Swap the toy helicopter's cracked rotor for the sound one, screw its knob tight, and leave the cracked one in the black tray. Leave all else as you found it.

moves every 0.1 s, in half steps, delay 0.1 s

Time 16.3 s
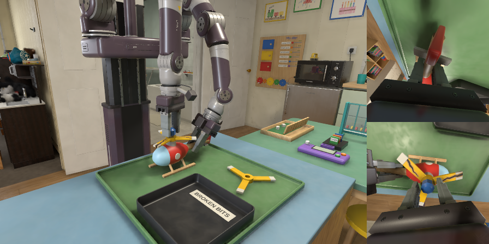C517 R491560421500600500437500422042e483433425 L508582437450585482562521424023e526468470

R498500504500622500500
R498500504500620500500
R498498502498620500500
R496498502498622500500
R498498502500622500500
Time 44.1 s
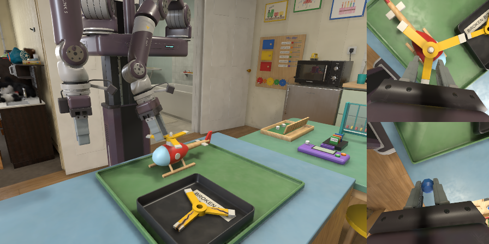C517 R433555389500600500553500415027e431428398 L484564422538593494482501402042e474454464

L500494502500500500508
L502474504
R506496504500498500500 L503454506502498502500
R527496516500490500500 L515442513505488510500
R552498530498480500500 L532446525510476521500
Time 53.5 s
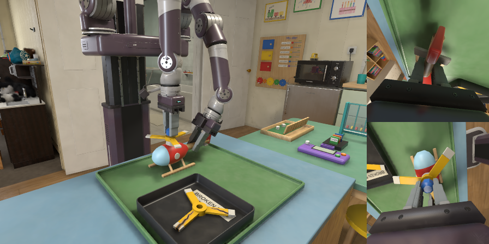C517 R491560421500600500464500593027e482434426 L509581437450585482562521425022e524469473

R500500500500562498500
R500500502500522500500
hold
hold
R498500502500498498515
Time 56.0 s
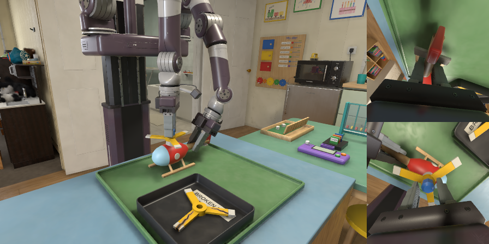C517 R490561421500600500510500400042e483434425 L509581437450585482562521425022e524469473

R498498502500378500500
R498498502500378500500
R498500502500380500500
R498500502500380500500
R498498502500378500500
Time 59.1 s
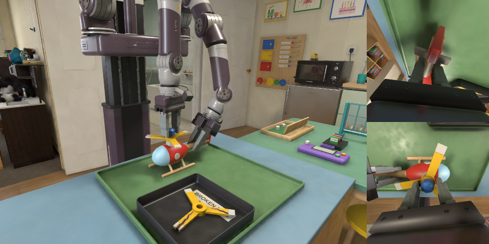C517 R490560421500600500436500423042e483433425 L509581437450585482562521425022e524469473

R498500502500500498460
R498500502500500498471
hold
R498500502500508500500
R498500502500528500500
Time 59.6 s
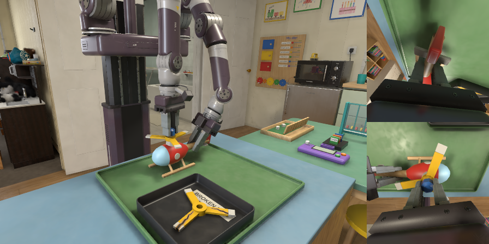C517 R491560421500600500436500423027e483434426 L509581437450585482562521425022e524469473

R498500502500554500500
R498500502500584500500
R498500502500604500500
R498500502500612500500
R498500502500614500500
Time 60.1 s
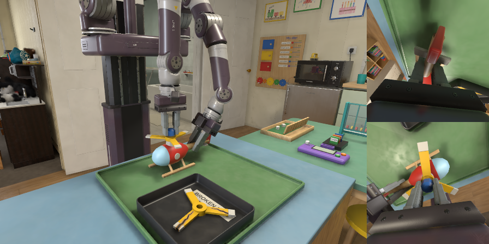C517 R491560421500600500402500480027e483434426 L509581437450585482562521425022e524469473

R498500502500614500500
R498500502500616500500
R498500502500616500500
R498500502500614500500
R498500502500614500500
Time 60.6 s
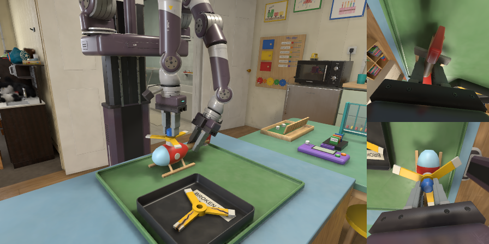C517 R491561421500600500434500575027e483434426 L509581437450585482562521425022e524469473

R498500502500614500500
R498500502500612500500
R498500502500612500500
R496500502500612500500
R496500502500614500500
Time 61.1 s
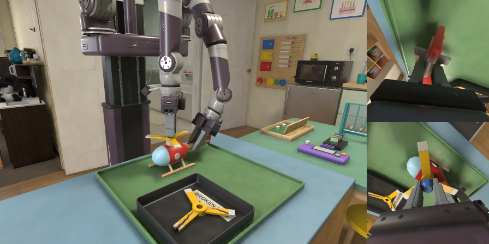C517 R491561421500600500531500595027e483434426 L509581437450585482562521425022e524469473

R496500504500614500500
R496500504500612500500
R498500502500612500500
R498500502502614500500
R498500502500614500500
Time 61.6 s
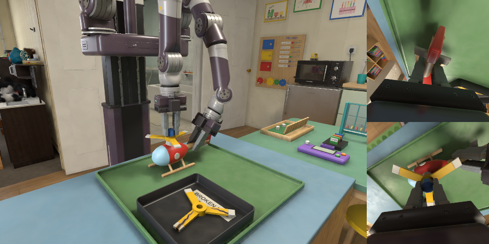C517 R491561421500600500598500521027e483434425 L509581437450585483562521424022e524469473

R498500504500612500500
R498500504500612500500
R498500504500612500500
R498500504500614498500
R498500504500614500500
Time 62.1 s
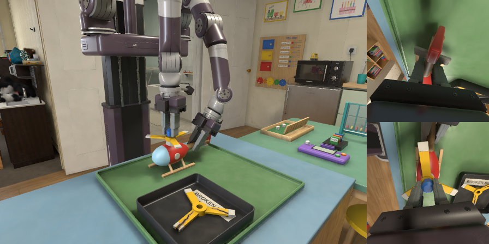C517 R491561421500600500575500434027e483434425 L509581437450585483562521425022e524469473

R498500504500612500500
R500500504500612500500
R500500504500614500500
R500500504500614500500
R500500504500612498500
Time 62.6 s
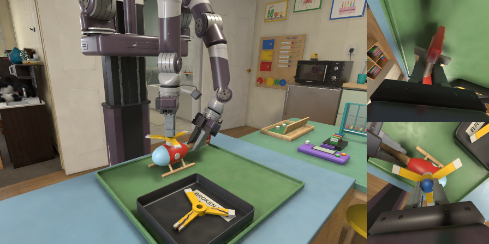C517 R490561421500600500470500404027e483434426 L509581437450585482562521425022e524469473

R500500504500612500500
R500500504500614500500
R500500504500614500500
R500500502500612500500
R500500502500612500500
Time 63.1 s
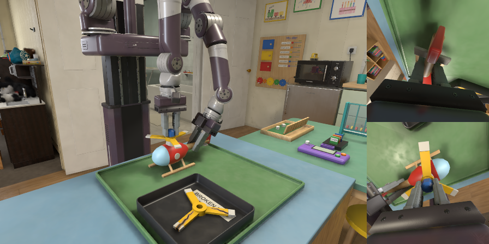C517 R491561421500600500405500467027e483434426 L509581437450585482562521425022e524469473

R500500502500614498500
R500500502500614498500
R500500502500612500500
R500500500500608500500
R500500502500592498500
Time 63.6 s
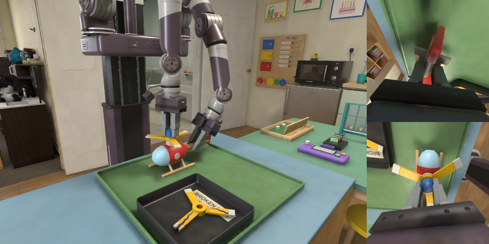C517 R491561421499600500430500572027e483434426 L509581437450585482562521425022e524469473

R500500502500574498500
R498500500500556500500
R498500500500540500500
hold
hold
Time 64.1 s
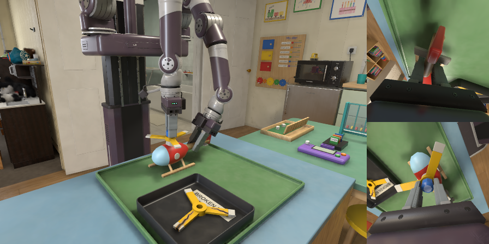C517 R491561421500600500476500597029e483435426 L509581437450585483562521424022e524469473

R498498502500502500517 L498498502500498500524
hold
hold
hold
hold
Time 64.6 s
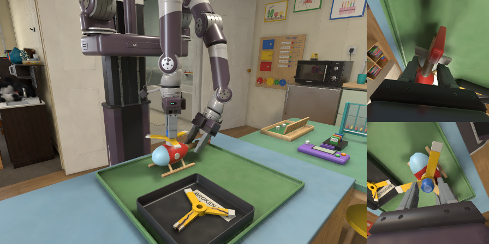C517 R491561421500600500477500597046e483434426 L509581437450585482562521425046e524469473

R498484502 L506486502
R498462502500500500540 L517470507500500500540
R500438502500500500540 L527446512500500500540
R498424502500500500537 L535428517500500500540
R498430504 L535418515500500500516
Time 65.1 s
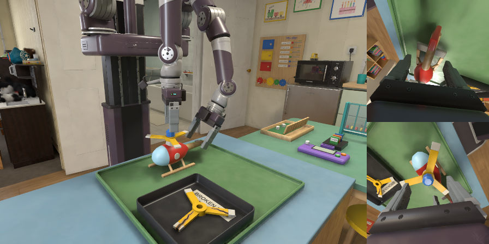C517 R491552421500600500478500597094e483427426 L513573439450585482563521425087e526463474

R494448505500500500500 L531418515
R494472503 L523432510
R494490501 L515450507
R496498502 L508472505
L502488502
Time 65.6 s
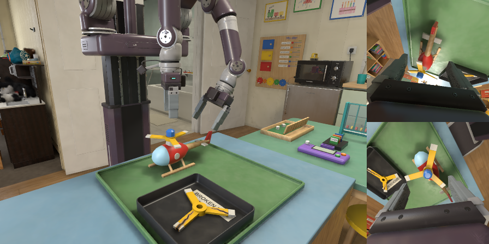C517 R491543421500600499478500597094e482416427 L520557441450585481563520425094e530446478

hold
L498498502
hold
hold
hold
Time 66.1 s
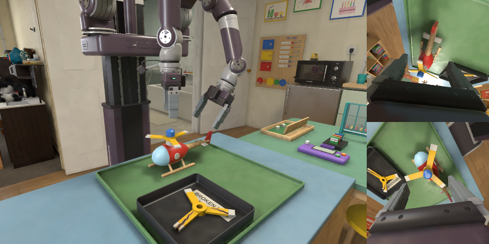C517 R491543421500600500478500597094e482416427 L520556441450585482563521425094e531445478

hold
hold
hold
hold
hold
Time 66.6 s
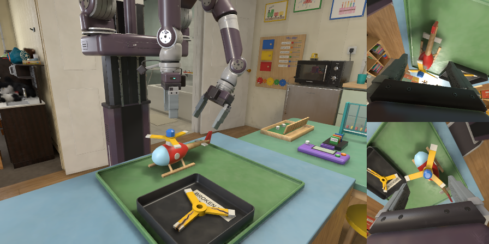C517 R491543421500600500478500597094e482416427 L520556441450585482563521425094e531445478

done
